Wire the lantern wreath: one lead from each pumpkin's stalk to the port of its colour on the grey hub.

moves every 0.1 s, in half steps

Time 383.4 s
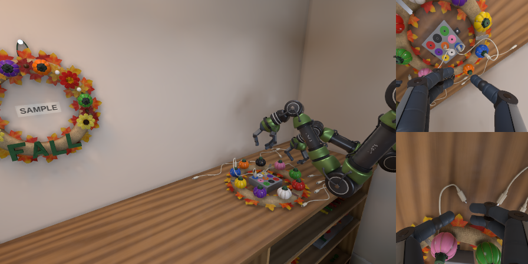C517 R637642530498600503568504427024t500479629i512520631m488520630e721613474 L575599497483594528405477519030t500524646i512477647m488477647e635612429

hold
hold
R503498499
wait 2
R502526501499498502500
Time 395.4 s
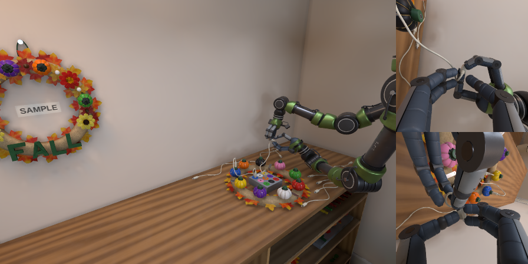C517 R601613550452578460453439437005t500488627i512510630m488511630e686577508 L611613547420492559503400491014t500515643i512484645m488484645e653613432

Lt500505502i500497502m500496502
hold
Li500497501m500495502
Lm500498500
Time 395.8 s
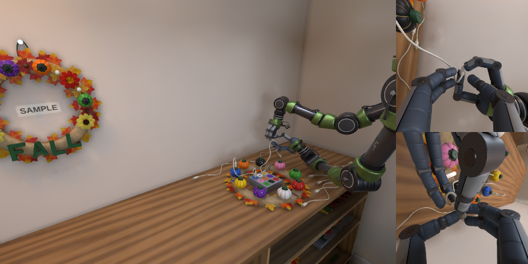C517 R601613550452578461453439437005t500488627i512510630m488511630e686577507 L610613547419491558503401490021t500519645i512482647m488481647e653613433

hold
Lt500497501i500505500m500506500
Lt500496500m500505500
Lt500495500i500505500m500505500
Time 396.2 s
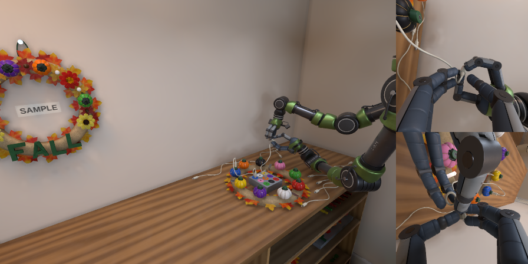C517 R601613550452578461453439437005t500488627i512510630m488511630e686577508 L610613547419492558503401490015t500517646i512485647m488484647e653613433

Lt500494500i500506500m500506500
Lt500495500i500505500m500506500
Lt500495500i500506500m500506500
Lt500495500i500506500m500506500
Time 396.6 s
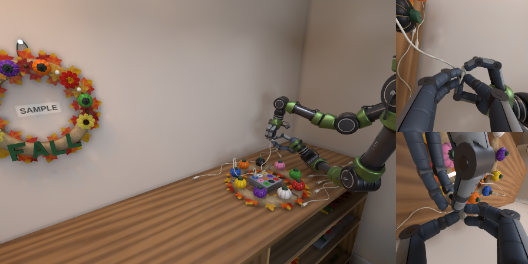C517 R601613550452578461453439437005t500488627i512510630m488510630e686577508 L610613547419492558503401490005t500512646i512490647m488489647e653613433

Lt500495500i500503500m500506500
Lt500500499i500500499m500507499
Lt500501500m500507499
Lt500494498i500506498m500505498
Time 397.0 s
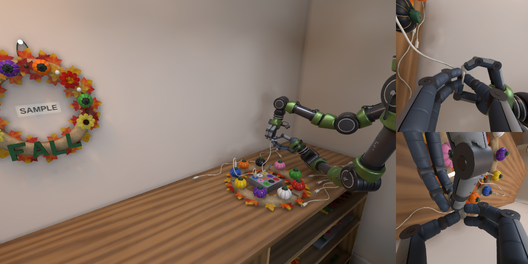C517 R601613550452578461453439437004t500489627i512511631m488510629e686577508 L610613547419492558503401490000t500510646i512491647m488496647e653613433

Ri500491495 Lt500492498i500507498m500504498
hold
Lt500493497i500507498m500503498
Lt500493497m500504498
Lt500492496i500508497m500505497
Lt500492496m500506497
Lt500491496i500509496
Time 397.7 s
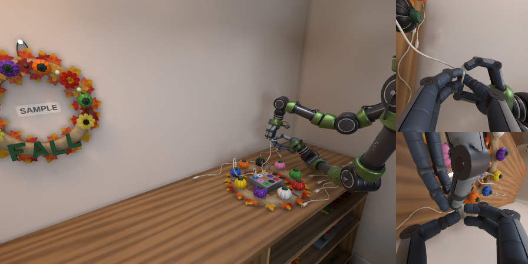C517 R601613550452578461453439437004t500489627i512511631m488510629e686577508 L610613547419492558503401490000t500507645i512492647m488497646e653613433

L499498497502502501500
Lt500490495i500510495m500507496
hold
Lt500488494i500512495m500508496
hold
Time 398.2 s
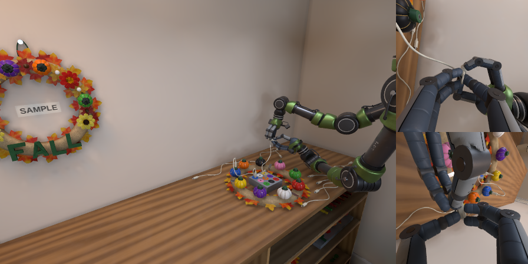C517 R601613550452578461453439437004t500489627i512511631m488510629e686577508 L610613547420491559504401490000t500506645i512492647m488498645e653613433

Rt500507497i500490494m500494498 Lt500487494i500513495m500509496
Lt500486493i500514494
Lt500485493m500510496
hold
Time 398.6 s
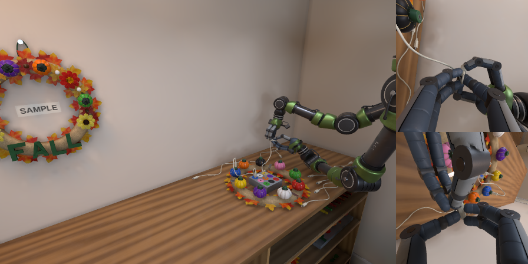C517 R601613550452578461453439437004t500489628i512511631m488509630e686577508 L610613547420491559504401490000t500506645i512492647m488499645e653613433

Lt500484491i500515493m500511494
hold
L501498498500498500500t500491494i500510495m500504496
Lt500503499i500498498m500492500
Lt500512501i500490500m500484502
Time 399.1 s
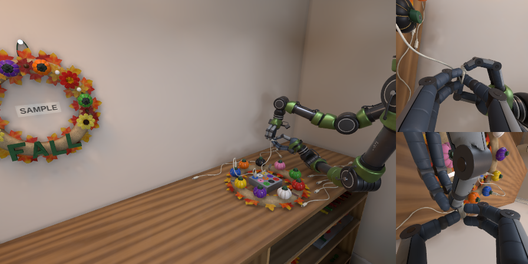C517 R601613550452578461453439437004t500489628i512511631m488509630e686577507 L610613547419491558503401490000t500507644i512492646m488497644e653613433

L502496496t500514502i500489500m500483502
Lt500512502i500490501
L502498496t500505501i500496501m500495501
Lt500501500m500499500
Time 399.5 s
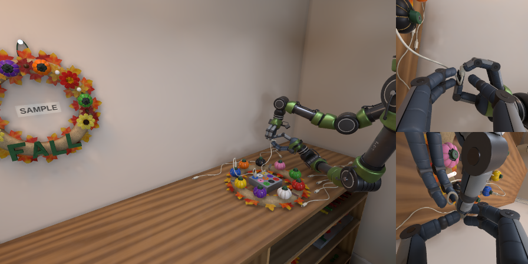C517 R601613550452578461453439437004t500489628i512510631m488509630e686577508 L610613547419491558504401490022t500520646i512481647m488481647e653613433

Lt500499500
Li500501500
hold
L501498498
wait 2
L501498498498500499500t500495500i500506500m500505500
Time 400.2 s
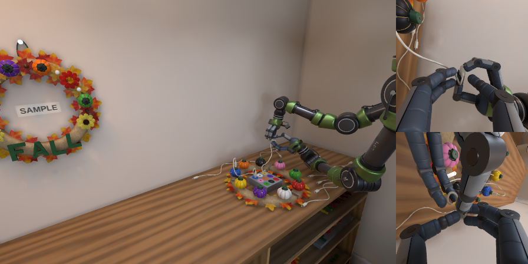C517 R601613550452578461453439437004t500489628i512510631m488509630e686577508 L610613547419491558504401490020t500519646i512482647m488482646e653613433

hold
Lt500494500i500506500m500505500
Lt500494500i500506500m500505500
Lt500495500i500506500m500505500
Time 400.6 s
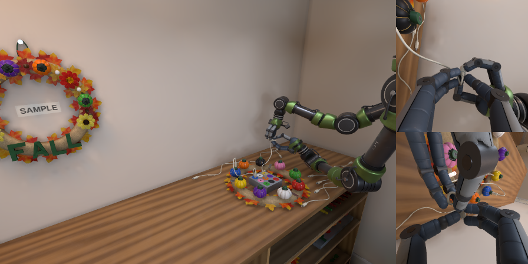C517 R601613550452578461453439437004t500489628i512510631m488509630e686577508 L610613547419492558503400491006t500512646i512489647m488488647e653613432

Lt500494500i500506500m500505500
Lt500494500i500501499m500505500
Lt500500499i500501499m500505500
Lt500501499m500506500
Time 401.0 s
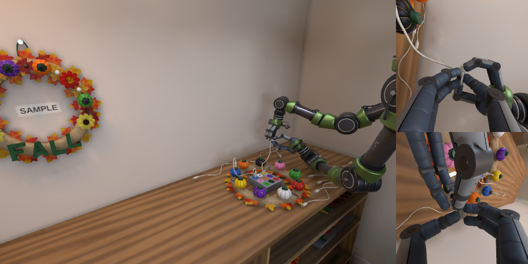C517 R601613550452578461453439437004t500489628i512510631m488509630e686577508 L610613547419492558503400491001t500509646i512490647m488493647e653613432

Lm500506499
Lm500506500
Lt500494498i500505498m500504498
hold
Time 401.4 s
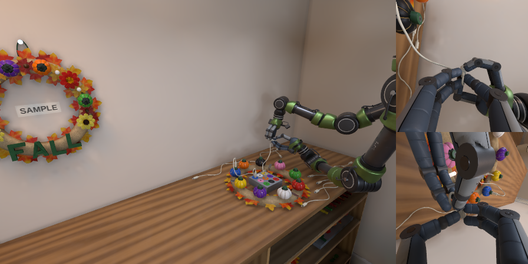C517 R601613550452578461453439437004t500489628i512510631m488509630e686577508 L610613547419492558503400491000t500510645i512491647m488497647e653613432

Lt500493497i500505498m500503497
Ri500490493 Lt500494498
Lm500504498
hold
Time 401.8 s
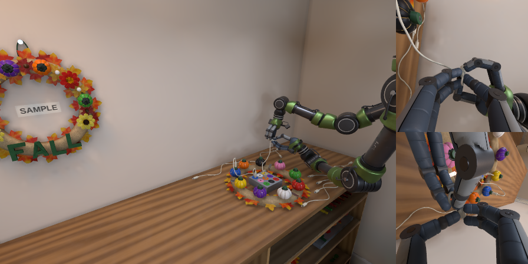C517 R601613550452578461453439437004t500489628i512510630m488509630e686577508 L610613547419492558503400491000t500508645i512492647m488496647e653613432

Li500505498m500505498
Lt500494497i500506498
Lt500493497i500507498m500506498
Lt500492496i500507497m500507497
Li500508497
Lt500493497i500506497m500505497
Li500507497m500506497
Lt500492496
Lt500491496i500508497m500507497
Lt500490496i500509497m500508497
Lt500490495i500509496m500508496
L503498497t500489495i500510496m500509496
Lt500488494i500511495
Lt500487494m500510495
Li500512495
Lt500486493m500511495
Lt500485492i500513494m500511494
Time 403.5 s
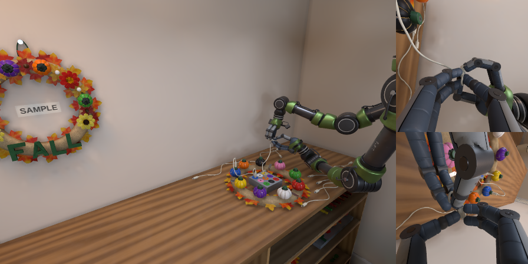C517 R602613550452578461453439437004t500489628i512510630m488509630e686577507 L610613547419492558503400491000t500507645i512492647m488497646e653613432

Li500514494m500512494
Rt500504498i500495497m500497498 Lt500484491i500514493
Rt500501500i500499500m500499500 Lt500484491i500515493m500512493
Rt500499500i500501500m500502500 Lt500483491i500516493m500513493
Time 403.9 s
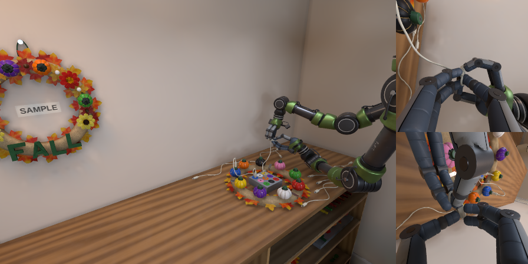C517 R602613550452578461453439437005t500488628i512511631m488510630e686577507 L610613547419492558503400491000t500506644i512492647m488498645e653613432

Rt500497500i500503500m500503500 Lt500482490i500516492
Rt500496499i500504499m500504500 Li500517492m500514493
Rt500493500i500508499m500508500
Rt500493501i500506500 Lt500480489i500518491m500515492
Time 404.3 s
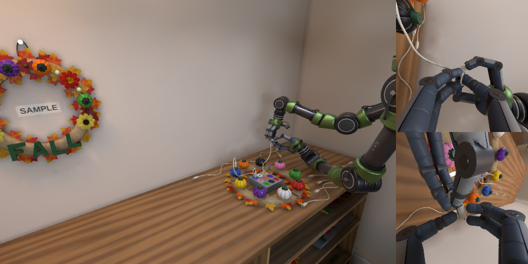C517 R601613550452578461453439437017t500482628i512516630m488515630e686577508 L610613547419492558503400491000t500506644i512492647m488499645e653613432

Rt500496501
Rt500499501 Lt500479488i500519490m500516491
hold
Lt500478487i500521490
Lt500477486i500521489m500517490
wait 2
R510486506 L497500492498500495500
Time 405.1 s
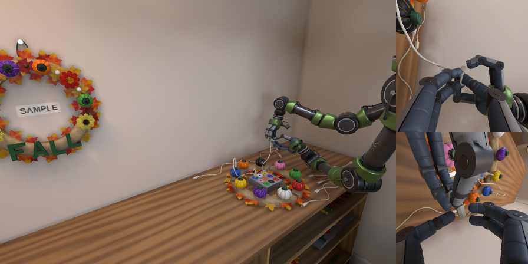C517 R601613550452578461453439437022t500480629i512519630m488519630e686577508 L610613547419492558503400491000t500506644i512492647m488500645e653613432

R525462519 L490506483493500486500
R551446523502500501500 L483508473486500477500
R580442516503498503500 L478506474483500469500
R600458500508492506500 L473498476478500465500
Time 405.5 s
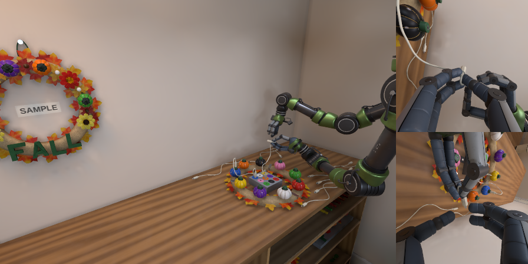C517 R607607553451578461453439436022t500480629i512519630m488519630e689579509 L608614544419504558493400496000t500506644i512492647m488500645e653614427

R609476483517484511500 L472492480477500462500
R611494468523476512500 L468490482473502461500
R612508455528468512500 L468488484474502459500
R611516447526462506500 L465486485474500459500
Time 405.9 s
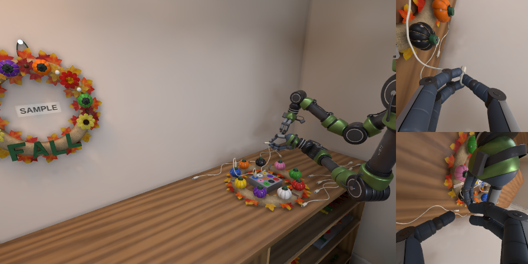C517 R624604550450579464464444426022t500480629i512519630m488519630e700592504 L603614541422529556472405510000t500506644i512492647m488500645e652616422

R608524443525458502500 L465484485474500459500
R604530442523456497500 L464486487474500459500
R599534439521456491500 L462484488475502457500
R596536440518456488500 L461484490475502457500
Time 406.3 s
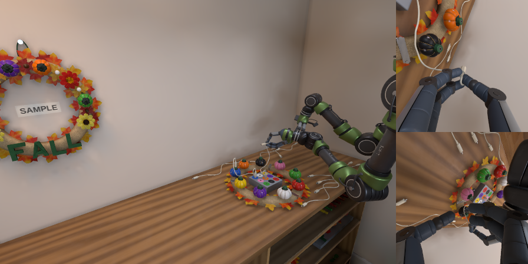C517 R641609541459584465482455413022t500480629i512519630m488519630e711603495 L597613539431553550451416522000t500506644i512492647m488500645e651615423

R593538439519456486500 L461484490475502457500
R590540440520456489500 L461486490472500458500
R585540440522456490500 L461486490472500458500
R581542441525456493500 L461486490472502458500
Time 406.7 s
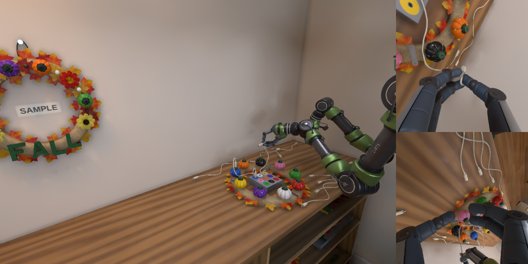C517 R656615532472590466502465406022t500480629i512519630m488519630e721610485 L590611537446574541433433532000t500506644i512492647m488500645e647613430

R579542440526458494500 L458486491472502458500
R579544440527460492500 L456486491474502459500
R577544439529460493500 L456486492474500459500
R577548441530460491500 L454488492475500457500
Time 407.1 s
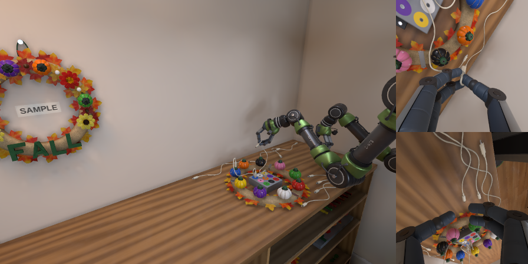C517 R668622523482595475522479405022t500480629i512519630m488519630e733616472 L584610536465589529421455541000t500506644i512492647m488500645e641609440

R577550441530460491500 L454488492473500456500
R577552439530462491500 L452488491473500456500
R577556439530464491500 L449488492472500458500
R575560438528466490500 L446492490474500459500
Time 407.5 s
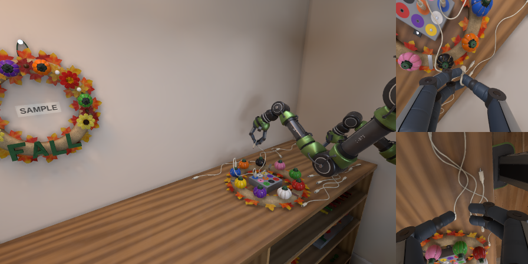C517 R680631515491599488541493409022t500480629i512519630m488519630e750618457 L577609534487598515413481545000t500506644i512492647m488500645e631601450

R574566437528468490500 L443494491474500459500
R567572443524472490500 L437500489476500460500
R557576450518480494500 L429508488479500463500
R543564464510488496500 L429526488482500471500
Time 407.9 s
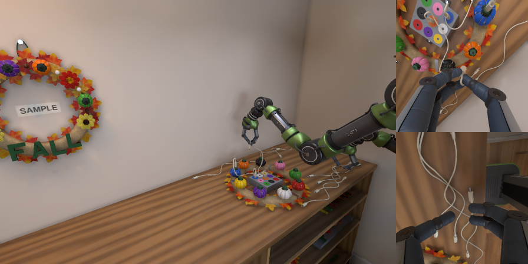C517 R691642506497600501555502416022t500480629i512519630m488519630e769614444 L568609533509600502412507546000t500506644i512492647m488500645e619591458

R526542478 L437548489
L456552491
L476538494
hold
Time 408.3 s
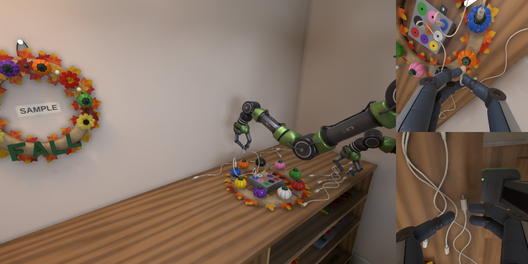C517 R694647504498600503557504418022t500480629i512519630m488519630e775611440 L560616531517598497413517546000t500506644i512492647m488500645e613587459

hold
hold
hold
R506516500500498500500 L503512497506500500500
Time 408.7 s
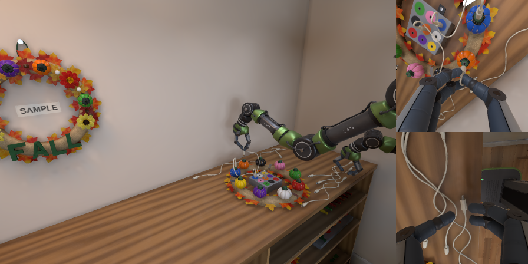C517 R694647504498600503557503418022t500480629i512519630m488519630e775611440 L559617531517599497413516546000t500506644i512492647m488500645e613588458

R510534502500496500500 L507524494510500502500
R510546502 L507530494510500502500
R508548501 L506526496
R504544500502498501500 L503522497
